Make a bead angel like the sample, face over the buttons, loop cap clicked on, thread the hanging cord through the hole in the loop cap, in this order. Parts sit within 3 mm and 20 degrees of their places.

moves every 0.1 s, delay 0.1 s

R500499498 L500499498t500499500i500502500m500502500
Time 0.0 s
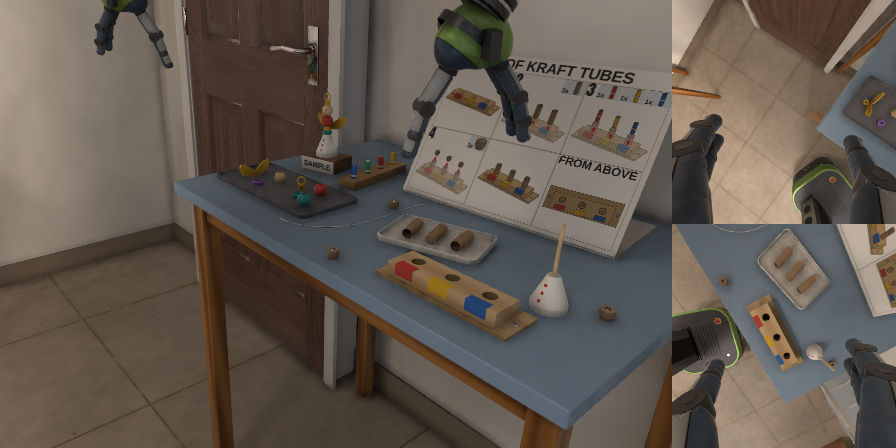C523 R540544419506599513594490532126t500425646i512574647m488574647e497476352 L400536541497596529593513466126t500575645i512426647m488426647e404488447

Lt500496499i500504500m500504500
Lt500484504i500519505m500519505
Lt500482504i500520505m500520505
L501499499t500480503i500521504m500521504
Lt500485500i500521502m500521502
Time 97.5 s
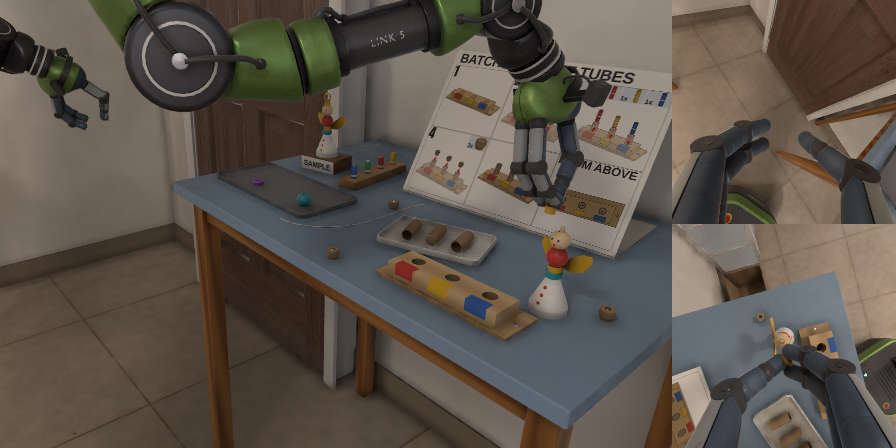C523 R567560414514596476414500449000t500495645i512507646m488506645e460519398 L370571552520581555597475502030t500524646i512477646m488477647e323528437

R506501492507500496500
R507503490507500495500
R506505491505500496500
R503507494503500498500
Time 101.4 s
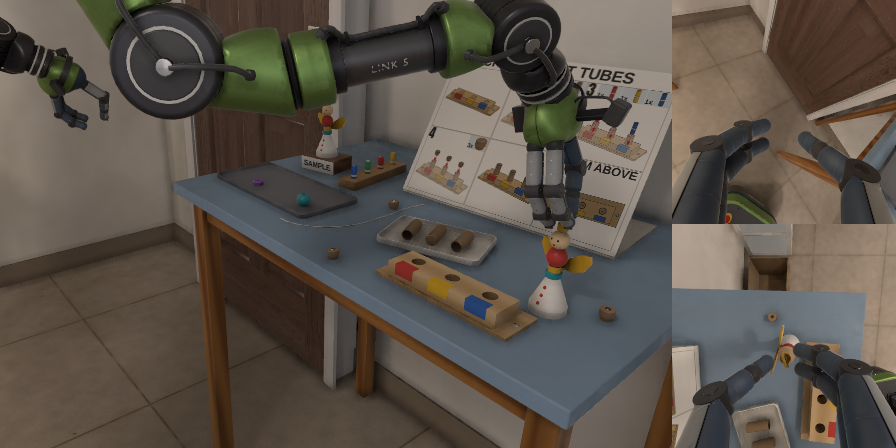C523 R569564410523596487436505423020t500481645i512518646m488518646e460520393 L370571552520581555597475502030t500524646i512477646m488477647e323528437

R498499498497479501500
R498499497497479501500
R499498498498482500500
hold
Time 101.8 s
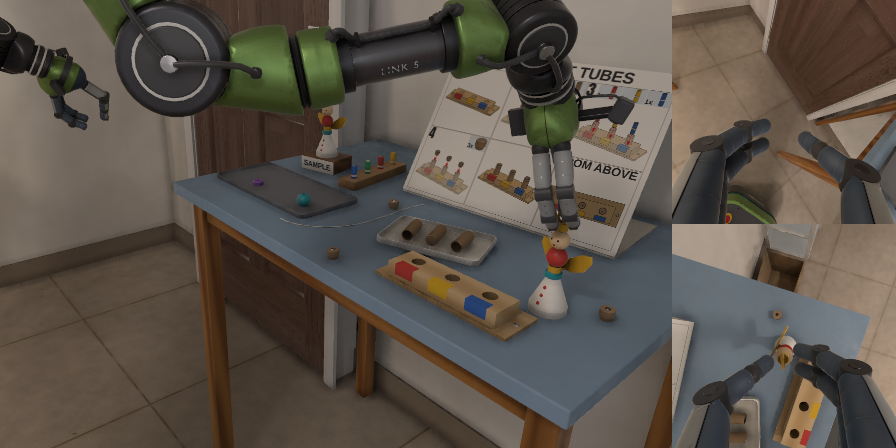C523 R569564409526596489459501409020t500481645i512518646m488518646e462519392 L370571552520581555597475502030t500524646i512477646m488477647e323528437

R499499499500496500500
hold
hold
hold
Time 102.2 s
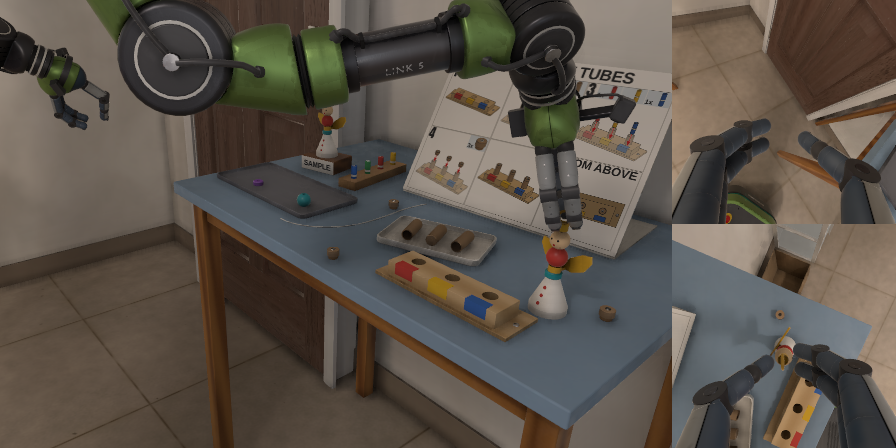C523 R569564409526596491464500407020t500481645i512518646m488518646e463518391 L370571552520581555597475502030t500524646i512477646m488477647e323528437

Rt500505500i500496500m500496500
hold
Rt500505500i500496500
Rt500505500i500496500m500496500
Rt500505500i500496500m500496500
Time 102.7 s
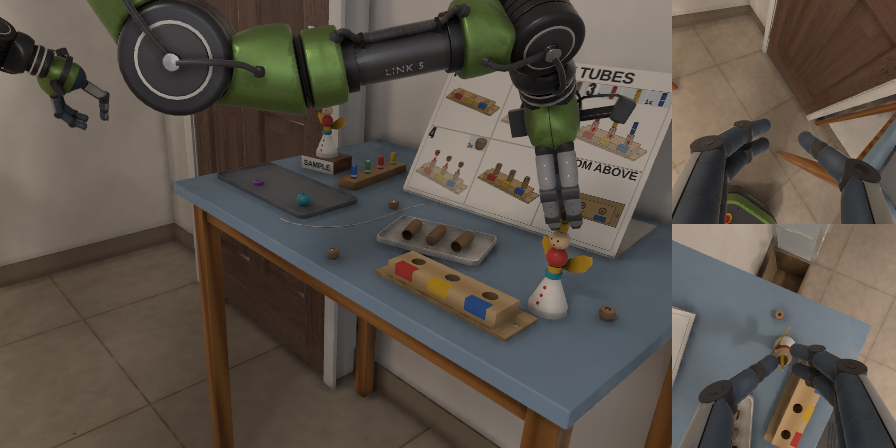C523 R569564409526596491464500407012t500486645i512514646m488515646e463518391 L370571552520581555597475502030t500524646i512477646m488477647e323528437

Rt500505500i500496500m500496500
Rt500505500i500495500m500496500
Rt500505500i500495500m500496500
Ri500495500m500496500
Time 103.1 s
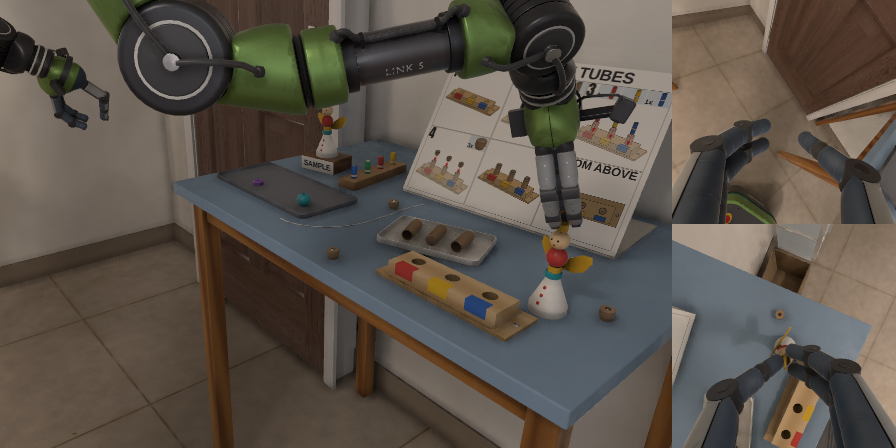C523 R569564409526596491464500407001t500492646i512510647m488510646e463518391 L370571552520581555597475502030t500524646i512477646m488477647e323528437

Rt500499500i500501500m500496500
Rt500502499i500499499m500499500
Rt500506497i500496498m500498499
Rt500509496i500493498m500496498
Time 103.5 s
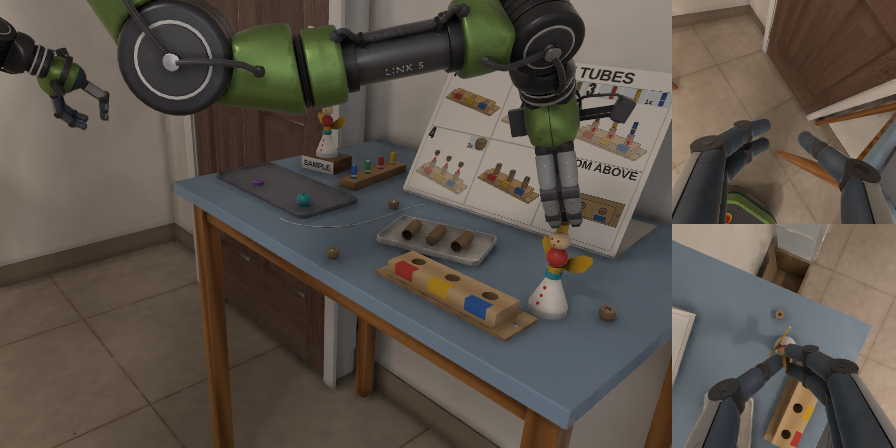C523 R569564409526596491464500407000t500492646i512509647m488508647e463518391 L370571552520581555597475502030t500524646i512477646m488477647e323528437

Rt500507497i500494498
Ri500495498
hold
hold
R499499500500508500500
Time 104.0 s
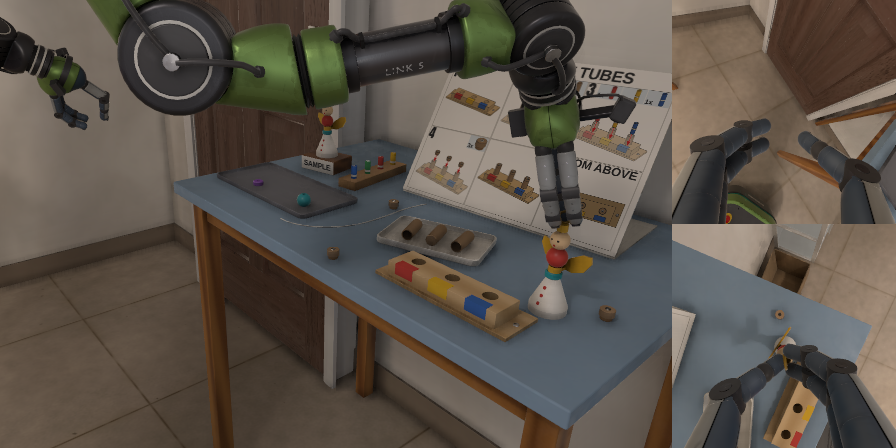C523 R569564409526596491464500407000t500494645i512508646m488508646e463518391 L370571552520581555597475502030t500524646i512477646m488477647e323528437

R500499501500515500500
R500499502500521500500
R500498503500522500500
R500498502500522500500
